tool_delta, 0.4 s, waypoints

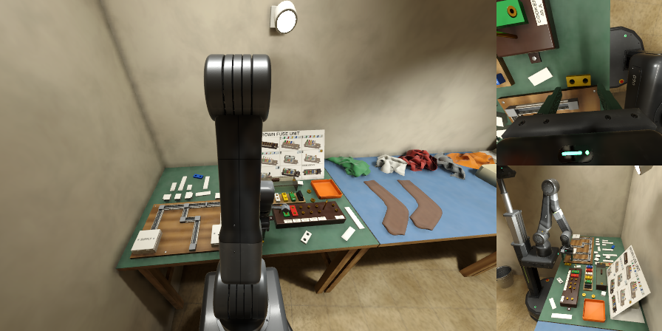R 52 641 395, 0 100 0, 4 0 -100, 69. Base. Camera 704, 0 61 79, 100 0 0

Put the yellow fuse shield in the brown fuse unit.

R502498550500500501500 B500500500
